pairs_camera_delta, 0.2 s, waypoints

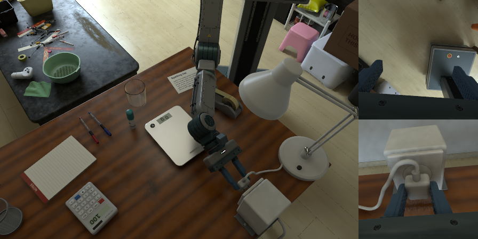R 189 191 848, 57 82 -10, -79 51 -35, 35. L 715 -234 850, 0 57 82, -99 -10 6, 110. Camera 1641, 0 -57 -82

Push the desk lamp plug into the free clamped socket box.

R: position x=+6 y=+7 z=-5 rotation rx=+0.4 ry=-0.4 rz=+0.4 grip=-9 | L: position x=+0 y=+0 z=+0 rotation rx=-0.1 ry=+0.0 rz=+0.0
